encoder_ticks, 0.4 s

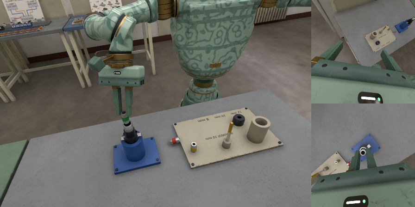R joints 90 64 -74 93 -140 102 16, 566 -421 1051, 36 -11 -93, -32 -95 -1, 18. L joints 80 59 -30 129 127 -115 -110, 437 225 1224, 56 -38 -73, -55 -84 2, 110. Torso joints 329. Base. Camera 943 -341 1363, -78 2 -62, 9 99 -9
3077,2774,1203,3110,457,3204,2228,18,2960,2723,1711,3520,3498,736,793,110,329,0,0,2048

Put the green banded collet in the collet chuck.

3073,2766,1199,3105,449,3205,2237,1,2961,2723,1710,3520,3498,736,794,110,329,0,0,2048
